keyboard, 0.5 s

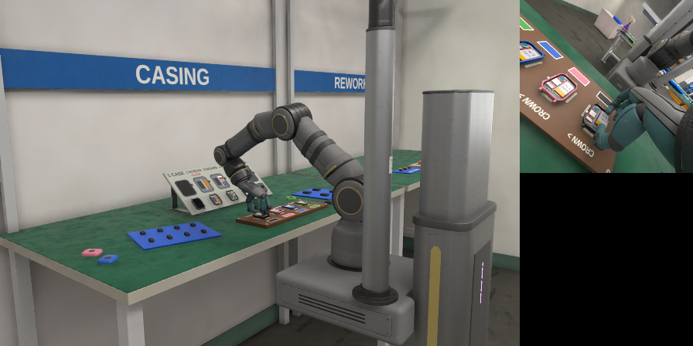R -8 342 1345, 5 100 6, 76 0 -64, 12, tips 14 21 90, 14 55 92, 5 36 58. Base. Camera 364, 0 15 99, 100 2 0

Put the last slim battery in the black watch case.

> f1 x3
